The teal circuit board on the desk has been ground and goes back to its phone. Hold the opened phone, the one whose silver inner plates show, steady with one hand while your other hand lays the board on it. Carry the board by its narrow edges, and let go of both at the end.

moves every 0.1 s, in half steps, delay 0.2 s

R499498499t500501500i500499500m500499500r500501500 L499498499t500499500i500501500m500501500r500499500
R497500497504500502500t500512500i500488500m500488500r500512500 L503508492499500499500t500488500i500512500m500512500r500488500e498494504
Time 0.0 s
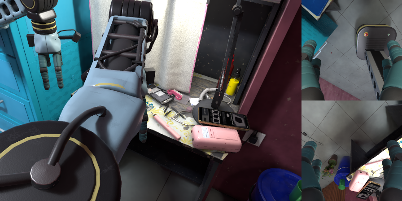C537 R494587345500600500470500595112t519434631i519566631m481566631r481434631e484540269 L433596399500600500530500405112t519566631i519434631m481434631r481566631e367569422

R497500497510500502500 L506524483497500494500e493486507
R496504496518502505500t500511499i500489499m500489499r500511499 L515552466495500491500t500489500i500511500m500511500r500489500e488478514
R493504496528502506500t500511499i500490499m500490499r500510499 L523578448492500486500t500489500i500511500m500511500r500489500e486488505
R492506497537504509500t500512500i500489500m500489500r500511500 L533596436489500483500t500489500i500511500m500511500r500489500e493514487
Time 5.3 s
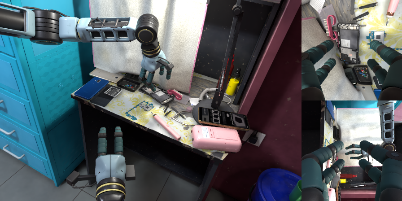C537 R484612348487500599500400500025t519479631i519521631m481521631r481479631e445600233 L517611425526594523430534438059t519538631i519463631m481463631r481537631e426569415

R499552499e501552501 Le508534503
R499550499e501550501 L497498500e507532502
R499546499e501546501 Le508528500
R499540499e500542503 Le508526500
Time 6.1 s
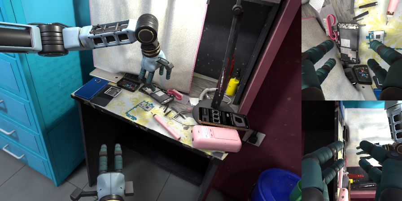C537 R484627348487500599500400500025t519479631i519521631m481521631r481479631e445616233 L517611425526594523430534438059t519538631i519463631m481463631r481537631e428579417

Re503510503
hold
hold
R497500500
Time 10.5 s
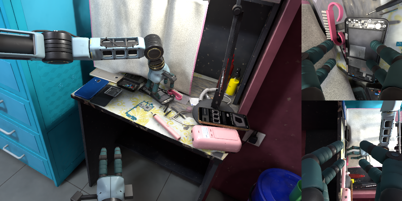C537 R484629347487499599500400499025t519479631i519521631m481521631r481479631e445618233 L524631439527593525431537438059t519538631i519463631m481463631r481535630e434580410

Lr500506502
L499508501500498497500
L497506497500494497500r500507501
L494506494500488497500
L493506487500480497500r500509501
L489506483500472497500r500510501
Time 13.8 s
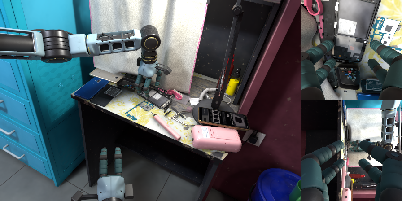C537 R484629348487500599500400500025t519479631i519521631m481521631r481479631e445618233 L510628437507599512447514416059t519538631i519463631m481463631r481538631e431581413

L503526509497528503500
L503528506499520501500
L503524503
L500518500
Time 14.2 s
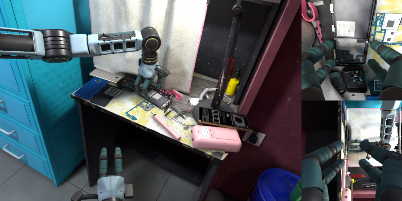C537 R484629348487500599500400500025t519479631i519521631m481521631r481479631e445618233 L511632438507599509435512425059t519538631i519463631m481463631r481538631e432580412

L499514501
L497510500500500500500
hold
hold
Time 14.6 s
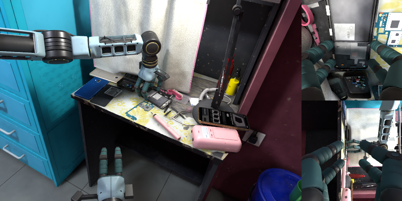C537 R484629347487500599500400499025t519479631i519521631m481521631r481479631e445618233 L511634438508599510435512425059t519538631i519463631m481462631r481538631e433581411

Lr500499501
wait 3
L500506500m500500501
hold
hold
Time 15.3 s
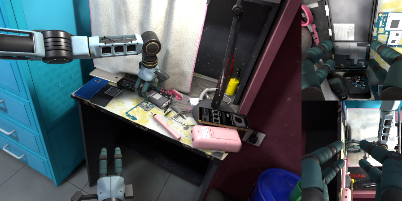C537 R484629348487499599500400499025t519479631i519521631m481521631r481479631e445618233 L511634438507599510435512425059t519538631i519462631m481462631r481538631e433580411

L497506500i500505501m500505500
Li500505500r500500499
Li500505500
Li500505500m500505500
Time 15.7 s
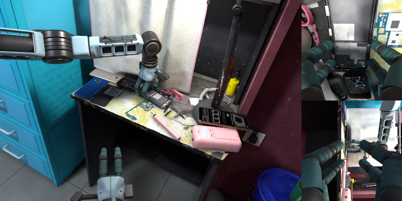C537 R484629348487499599500400499025t519479631i519521631m481521631r481479631e445618233 L511634438507599510435512425058t519538631i519464631m481463631r481538631e433580411

Li500505500r500500501
Li500501500m500505500
Lm500505500
hold
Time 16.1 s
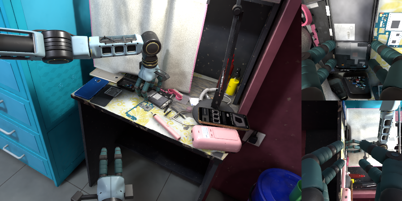C537 R484629348487499599500400499025t519479631i519521631m481521631r481479631e445618233 L511634438508599510435512425057t519539631i519466631m481465631r481539631e433580411

Lm500505500
hold
Lm500505500
Lm500505500
hold
Lm500501500r500499500
Lt500494499i500510498m500510498r500490499
hold
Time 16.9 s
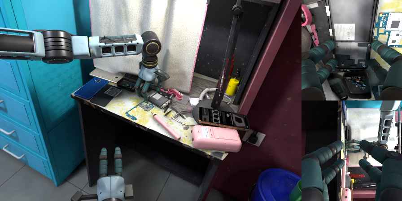C537 R484629348487499599500400499025t519479631i519521631m481521631r481479631e445618233 L511634438507599510435512425057t519539631i519466631m481466631r481539631e433580411

hold
Lt500495500i500510499m500510499r500491500
Lt500495500i500510499m500511499r500491500
Lt500494499i500511498m500512498r500490499
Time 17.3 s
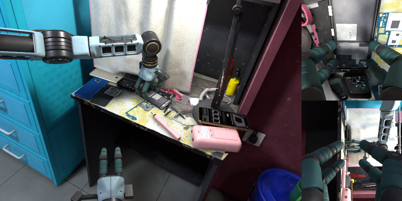C537 R484629347487499599500400499025t519479631i519521631m481521631r481479631e445618233 L511634438507599510435512425050t519535631i519469631m481469631r481535631e433580411

Lt500493500i500513498m500513498r500488499
Lt500492499i500514497m500515497r500487498
Lt500491499i500516497m500516497r500485498
Li500517496m500518496r500484497
Lt500489499i500518496m500519496r500483497
L497504500t500488498i500520495m500520495r500481496
L497494500t500487498i500521495m500522494r500480496
L494480494i500522494m500523494r500478496
L488460478t500485497i500524493m500524493r500477495
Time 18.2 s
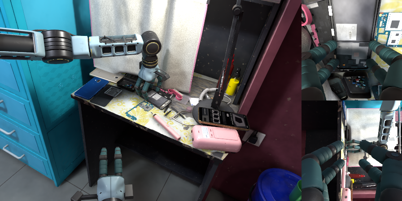C537 R484629348487500599500400499025t519479631i519521631m481521631r481479631e445618233 L511634438507599510435512425050t519535631i519469631m481469631r481535631e433580411

L476448454500502500500i500525493m500526493r500476495
L460458425499508501500t500484497i500526493m500526492r500475494
L446474405497516503500
L439488398497528506500e450538526
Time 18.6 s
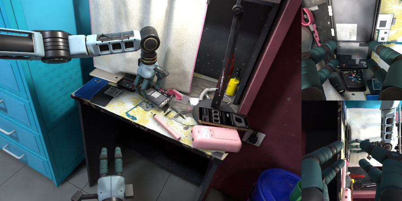C537 R484629348487500599500400500025t519479631i519521631m481521631r481479631e445618233 L508627432508599510434512426050t519535631i519469631m481469631r481535631e428583415

L438494399496538507500e454530521
L437496405494544508500
L439496409493546510500
L441496412493546510500e474502516
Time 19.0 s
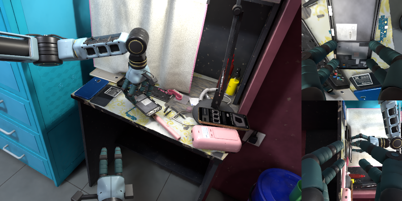C537 R484629348487500599500400500025t519479631i519521631m481521631r481479631e445618233 L498625415507599507420510440050t519535631i519469631m481469631r481535631e420590420

L443496414494546508500e478484523
L444496412494546508500e482474525
L446498405493546507500e492476518
L453498396491542508500e507482504
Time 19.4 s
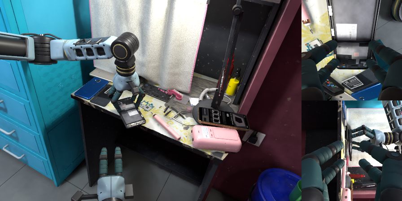C537 R484629348487500599500400499025t519479631i519521631m481521631r481479631e445618233 L488625401504600503407505464050t519535631i519469631m481469631r481535631e415589423

L465498390493534507500e523486492
L482496393496522504500e540488478
L494498406497512503500e542488477
L500498431e536488480
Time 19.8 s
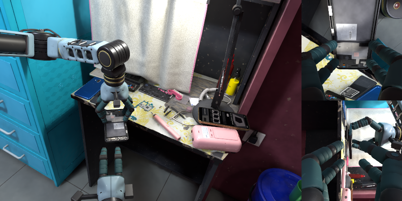C537 R484629348487500599500400499025t519479631i519521631m481521631r481479631e445618233 L481625383501600500401501484050t519535631i519469631m481469631r481535631e418586423

L503498456499502501500e526488487
hold
hold
hold
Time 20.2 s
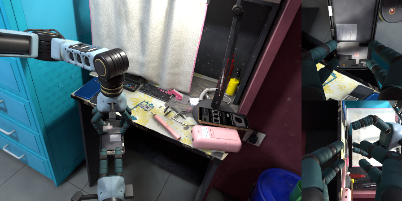C537 R484629348487500599500400499025t519479631i519521631m481521631r481479631e445618233 L482625374500600500401500486050t519535631i519469631m481469631r481535631e423584420

hold
Rt500501500i500498500m500498500r500502500
R499500501497498500500t500506498i500490497m500490497r500510497 L499498499
Rt500504500i500495500m500495500r500505500
Rt500503501i500496501m500496501r500504501
Rt500502501i500498501m500498501r500502501
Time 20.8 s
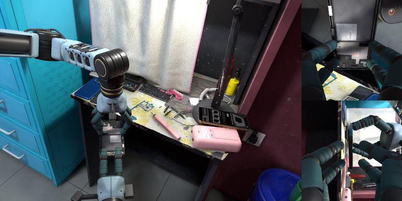C537 R484629348486501599500400501015t519483630i519515630m481515630r481485630e446618233 L482625373500600499401500486050t519535631i519469631m481469631r481535631e423584420

Rt500504500i500496500m500496500r500504500
Rt500505500i500495500m500495500r500505500
Rt500505500i500495500m500495500r500505500
Rt500504500i500495500m500495500r500505500
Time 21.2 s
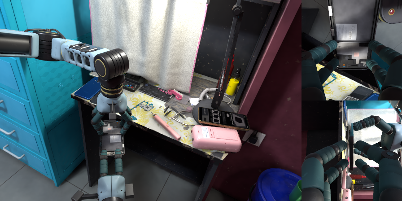C537 R484629348486501599500400501010t519486631i519512631m481512631r481488631e446618233 L482625373500600499401500486050t519535631i519469631m481469631r481535631e423584420

Rt500505500i500495500m500495500r500499500
Rt500506497i500490495m500490495r500511495
Rt500516492i500476486m500476486r500526486
Rt500524485i500465474m500466474r500537474
Rt500524484i500465473m500465473r500537472
Rt500523485r500536473
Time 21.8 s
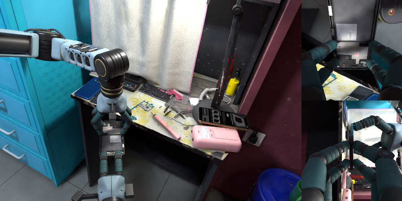C537 R484629348486501599500400501000t519492630i519507630m481507630r481492631e446618233 L482625373500600499401500486050t519535631i519469631m481469631r481535631e423584420

Rm500466474
Rt500523486
Ri500466474
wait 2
Lt500486498i500523494m500523494r500477496
Lt500493499i500511498m500511498r500488498
Lt500502500i500496500m500496500r500501500
Lt500505500i500491500m500491500r500505500
Lt500506500i500489500m500489500r500506500
Li500493500m500493500
hold
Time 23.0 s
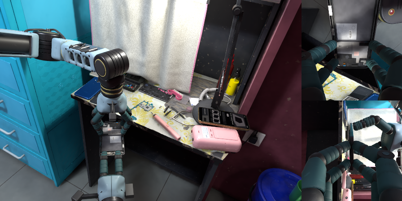C537 R484629348486501599500400501000t519492630i519507630m481507630r481492631e446618233 L482625373500600499401500486058t519538631i519464631m481464631r481537631e423584420

Lr500501500
L500492503
L503478506
L513468526t500494500i500505500m500505500r500495500e503474509
L528470556500502500500
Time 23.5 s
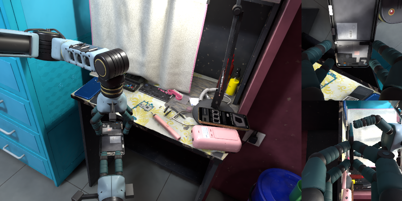C537 R484629348486501599500400501000t519492630i519507630m481507630r481492631e446618233 L482624374500600499401500486065t519541631i519460631m481460631r481541631e423584420

L542482582500510500500t500495500i500505500m500505500r500495500
L548498597500524500500t500495500i500505500m500505500r500495500
L553510602500540500500t500495500i500505500m500505500r500495500
L553520602501554499500t500499500i500501500m500501500r500499500
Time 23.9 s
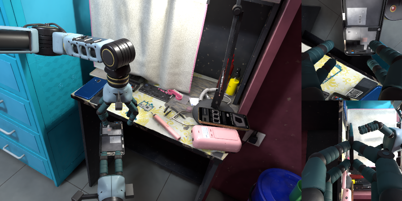C537 R484629348486501599500400501000t519492630i519507630m481507630r481492631e446618233 L487620383500600499401500489055t519535631i519464631m481464631r481536631e423579422

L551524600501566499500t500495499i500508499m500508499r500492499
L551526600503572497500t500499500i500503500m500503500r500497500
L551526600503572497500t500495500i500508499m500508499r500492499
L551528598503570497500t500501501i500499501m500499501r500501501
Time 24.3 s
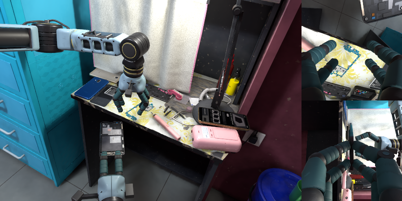C537 R484629348486501599500400501000t519492630i519507630m481507630r481492631e446618233 L498624403499600498404500527043t519530630i519471631m481470631r481530631e424577422

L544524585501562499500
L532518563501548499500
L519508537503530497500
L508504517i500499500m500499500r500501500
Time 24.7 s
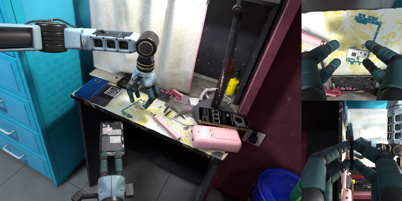C537 R484629348486501599500400501000t519492630i519507630m481507630r481492631e446618233 L505628416499600498418500557043t519530631i519471631m481471631r481529631e430575417

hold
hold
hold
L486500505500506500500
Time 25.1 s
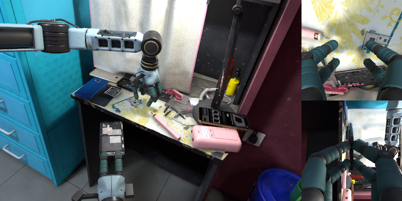C537 R484629348486501599500400501000t519492630i519507630m481507630r481492631e446618233 L507629420500600500424500565045t519531631i519469631m481469631r481531632e431575416

L470502515500512500500
Rt500522487m500465473 L450504526500522500500
L437510532500528500500
L443522530500526500500
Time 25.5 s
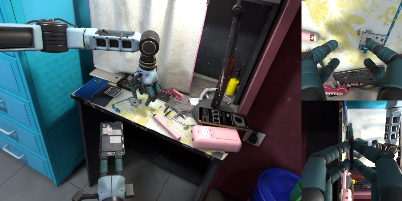C537 R484629348486501599500400501000t519492630i519507630m481507630r481492631e446618233 L502629423501600500429500571045t519531631i519469631m481469631r481531632e427575420

L456534523499520501500
L476534512
L487528504
L494522500e499504499
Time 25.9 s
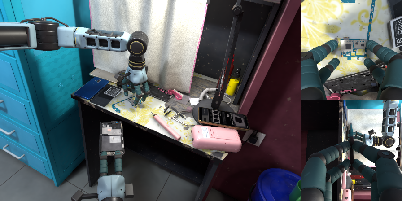C537 R484629348486501599500400501000t519492630i519507630m481507630r481492631e446618233 L496634427500600500437501578045t519531631i519469631m481469631r481531632e419578425

L499516499e503500497
L499510499
hold
hold
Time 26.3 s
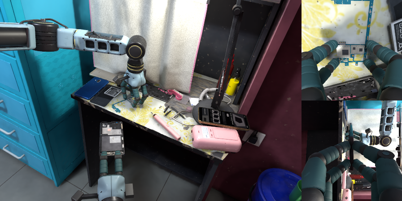C537 R484629348486501599500400501000t519492630i519507630m481507630r481492631e446618233 L495637427500600500437500578045t519531631i519470631m481470631r481531631e419578425

Lt500495500i500505500m500505500r500495500
hold
Lt500495500
Lt500494500i500505500m500505500r500495500
Li500506500m500506500r500495500
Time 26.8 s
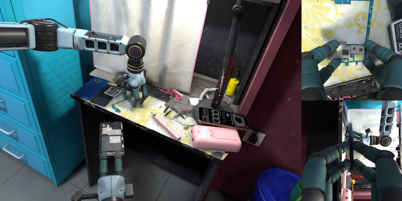C537 R484629348486501599500400501000t519492630i519507630m481507630r481492631e446618233 L495637427500600500437500578038t519527631i519472631m481472631r481529631e419578425

Lt500494500r500494500
Lt500499500i500501500m500501500r500494500
Lt500497499i500503499m500503499r500497499
Lt500494498i500509498m500509498r500492498
Lt500491497i500514496m500514496r500487496
Lt500490497i500516496m500515496r500485496
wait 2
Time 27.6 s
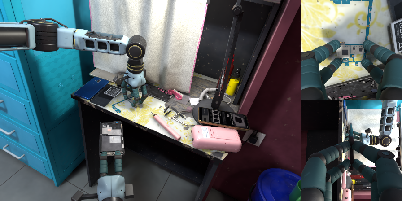C537 R484629348486501599500400501000t519492630i519507630m481507630r481492631e446618233 L495637427500600500437501578036t519525631i519474631m481474631r481526631e419578425

L500498500
L500486500
L504460502
L507434496500496500500
L510412479500484500500
L510408458500470500500
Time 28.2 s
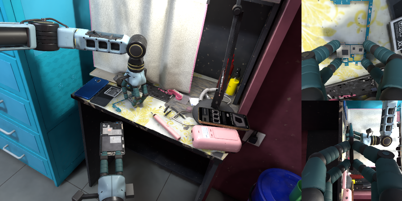C537 R485629348486501599500400501000t519492630i519507630m481507630r481492631e446618233 L496633427500600499437500578036t519525631i519474631m481474631r481526631e419576426

L499430432500450500500
L485458415497434500500
L469484403497424500500e487508507
L457494400496420501500
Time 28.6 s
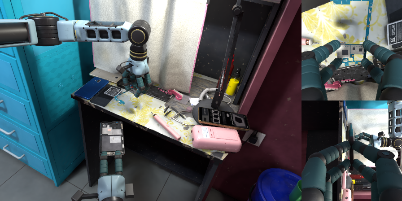C537 R484629348486501599500400501000t519492630i519507630m481507630r481492631e446618233 L497619417501600499420501560036t519525631i519474631m481474631r481526631e420573426

L449500397496422501500
L443502394496424501500
L442506390496432501500
L444510388496440501500
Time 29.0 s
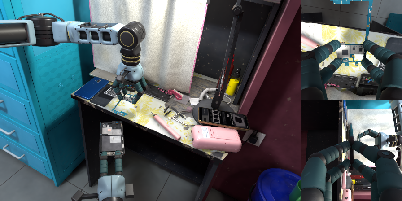C537 R484629348486501599500400501000t519492630i519507630m481507630r481492631e446618233 L489618400501600498402502518036t519525631i519474631m481474631r481526631e417576427

L456514396496456501500
L471516409496472501500
L485516432496486501500
L493514452499494501500
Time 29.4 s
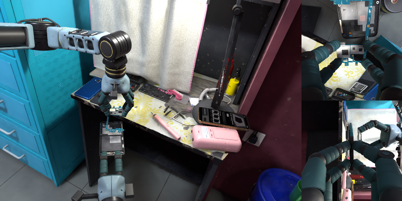C537 R484629348486501599500400501000t519492630i519507630m481507630r481492631e446618233 L481620385502600497400502490036t519525631i519474631m481474631r481526631e417580426

Rt500521488i500465473
hold
hold
hold
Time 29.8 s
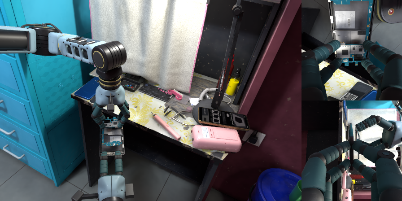C537 R484629348486501599500400501000t519492630i519507630m481507630r481492631e446618233 L480622377501600497401501486036t519525631i519474631m481474631r481526631e419582424

L499506493494500497500
L499512487493500496500
L500514486494500494500
L500510489
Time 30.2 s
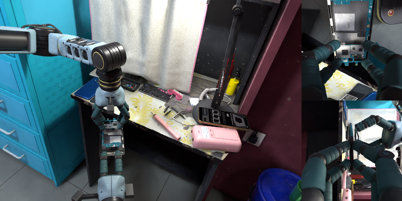C537 R484629348486501599500400501000t519492630i519507630m481507630r481492631e446618233 L480624376503600494401502486036t519525631i519474631m481474631r481526631e419582424

L500508492499500499500
hold
hold
hold
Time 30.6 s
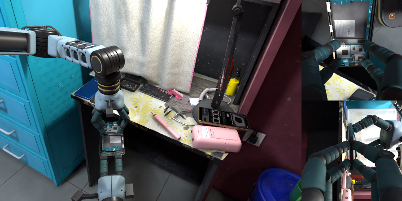C537 R484629348486501599500400501000t519492630i519507630m481507630r481492631e446618233 L480625374504600493401503486036t519525631i519474631m481474631r481526631e419583424

hold
Lt500491497i500514496m500514496r500487496
Lt500496499i500507498m500507498r500494498
Lt500502500i500499500m500499500r500502500
Lt500505500i500496500m500496500r500504500
Lt500505500r500505500
Lr500504500
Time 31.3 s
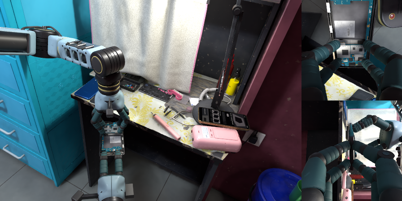C537 R484629348486501599500400501000t519492630i519507630m481507630r481492631e446618233 L480625374504600493401503486038t519527631i519473631m481473631r481527631e419583424

Lt500501500
Lr500501500
Lt500511500i500488500m500488500r500512500
L499496499t500518500i500481500m500481500r500519500
L499494499
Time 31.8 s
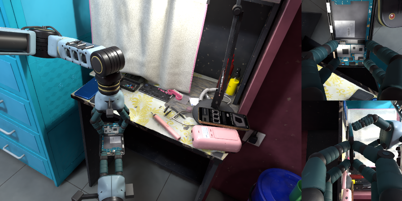C537 R484629348486501599500400501000t519492630i519507630m481507630r481492631e446618233 L480625374504600493401503486049t519533631i519468631m481468631r481532631e419583424

hold
L497496497t500503500r500504500
L499500493501500501500
L499500490
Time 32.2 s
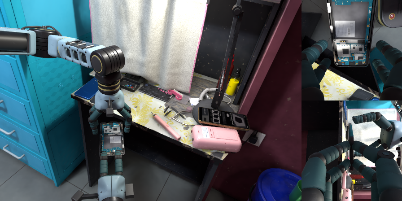C537 R484629348486501599500400501000t519492630i519507630m481507630r481492631e446618233 L480624374504600493401503486080t519548631i519452631m481452631r481548631e419583424

L502502487504500502500
L502500487504500502500e514494492
L502500487
L500504489501500501500
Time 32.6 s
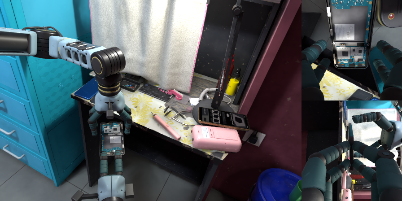C537 R484629348486501599500400501000t519492630i519507630m481507630r481492631e446618233 L481625372502600495401502486081t519549631i519451631m481452631r481549631e421583422

L500512492
L499516496
L499516499
Rt500521489m500465472r500536472
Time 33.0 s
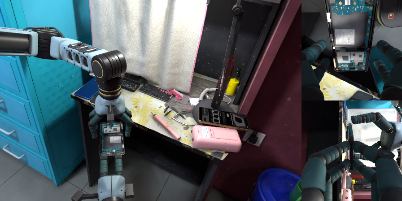C537 R484629348486501599500400501000t519492630i519507630m481507630r481492631e446618233 L481627371502600496401501486081t519549631i519451631m481452631r481549631e422583421

hold
hold
L499500499
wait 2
L500500500t500498500i500503500m500503500r500497500
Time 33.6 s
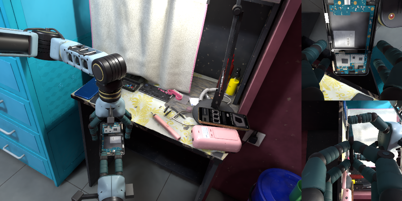C537 R484629348486501599500400501000t519491630i519507630m481507630r481492630e446618233 L481628371502600496401501486081t519549631i519451631m481452631r481549631e421584421

L500502500t500493500i500510500m500510500r500489500
Lt500495500i500504500m500504500r500495500
Lt500495500i500504500m500504500r500496500
Lt500495500i500499500m500499500r500501500
Lt500499500i500500499m500501500r500499500
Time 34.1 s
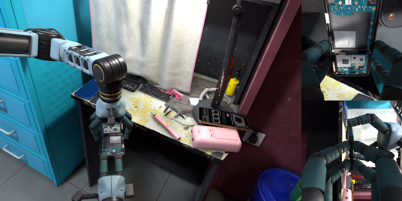C537 R484629348486501599500400501000t519491630i519507630m481507630r481492630e446618233 L481628371502600496401501486067t519541631i519458631m481458632r481541631e422584421

Lt500493500i500512500m500512500r500488500
Lt500486499i500524498m500524498r500477498
Lt500481498i500530496m500530495r500471495
hold
Li500528495
Lm500528495
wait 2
Rt500511495i500480489m500480488r500520489
Rt500501500i500501500m500499500r500499500
Rt500498500i500502500m500502500r500498500
Rt500496500i500504500m500504500r500496500
Rt500489500i500511500m500511500r500490500
Rt500477500i500522500m500523500r500478500
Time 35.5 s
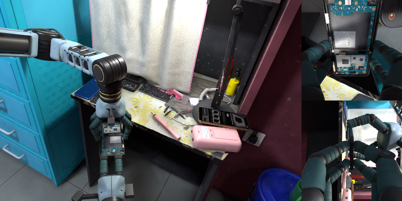C537 R484629348486501599500400501005t519489630i519510631m481510631r481489631e446618233 L481628371502600496401501486066t519541631i519459631m481459632r481541631e422584421

Rt500483500i500519500m500519500r500482500
Rt500491500i500512500
Rm500504500r500496500
hold
